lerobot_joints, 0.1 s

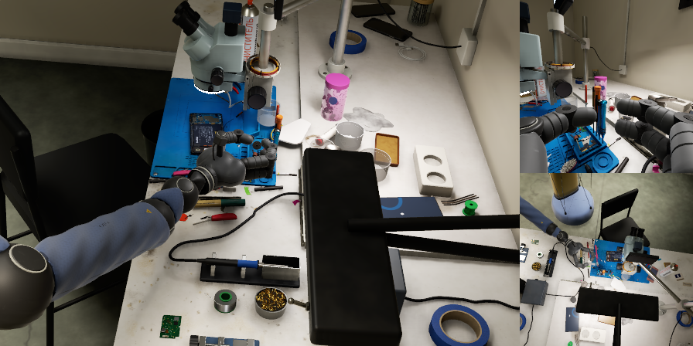R joints 38 60 -67 87 27 -9 159, 983 -501 895, 99 14 -3, 14 -99 -3, 24, tips 0 -24 158, 15 22 160, -15 22 161. Torso joints 722. Camera -10 -1419 1888, 58 53 -62, 72 -69 8
{"j1.pos": 38.3, "j2.pos": 60.2, "j3.pos": -67.2, "j4.pos": 87.3, "j5.pos": 27.5, "j6.pos": -8.7, "j7.pos": 159.4, "grip.pos": 16, "thumb_x.pos": 0.0, "thumb_y.pos": -24.2, "thumb_z.pos": 158.2, "index_x.pos": 15.2, "index_y.pos": 22.3, "index_z.pos": 160.2, "middle_x.pos": -15.2, "middle_y.pos": 22.3, "middle_z.pos": 160.6, "t1.pos": 722.1}

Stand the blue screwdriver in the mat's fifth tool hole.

{"j1.pos": 37.9, "j2.pos": 61.6, "j3.pos": -67.2, "j4.pos": 89.1, "j5.pos": 28.0, "j6.pos": -8.8, "j7.pos": 159.7, "grip.pos": 16, "thumb_x.pos": 0.0, "thumb_y.pos": -24.1, "thumb_z.pos": 158.3, "index_x.pos": 15.2, "index_y.pos": 22.4, "index_z.pos": 160.1, "middle_x.pos": -15.2, "middle_y.pos": 22.5, "middle_z.pos": 160.5, "t1.pos": 721.7}
